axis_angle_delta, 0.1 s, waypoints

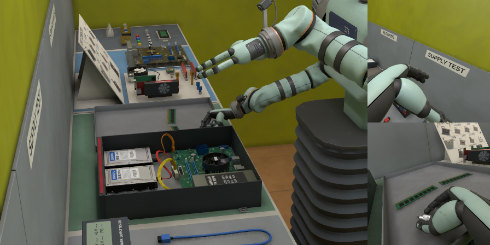R 369 -388 12, 63 53 -57, 64 -77 0, 9, tips 14 25 105, 13 55 105, 6 38 53. L 482 295 488, 76 -47 -45, -54 -84 -4, 81, tips 13 10 103, 18 -89 104, 3 -89 105. Base. Camera 705 1477 898, -13 -90 -41, -99 15 -2

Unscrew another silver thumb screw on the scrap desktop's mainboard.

right position: -0.6 -0.5 1.7; rotation: -0.83 0.35 -0.44 0.3; gripper: 1.0; thumb: -0.1 -0.2 0.0; index: 0.0 0.0 0.0; middle: 0.0 -0.2 0.6
left position: 0.0 0.0 0.0; rotation: -0.08 0.93 -0.37 0.1
base: 0.1 0.0 0.0
